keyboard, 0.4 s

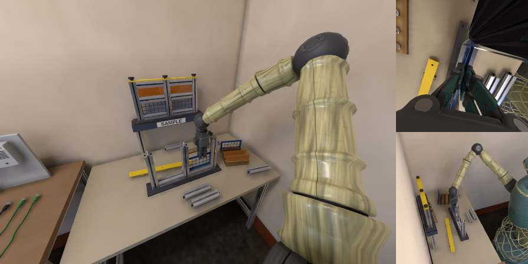R 24 532 638, 1 100 -1, 41 -1 -91, 5. Base. Head -31 30. Camera 679, 0 50 87, 100 0 0

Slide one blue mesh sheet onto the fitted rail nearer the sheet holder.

> a1 f17 s1 x5
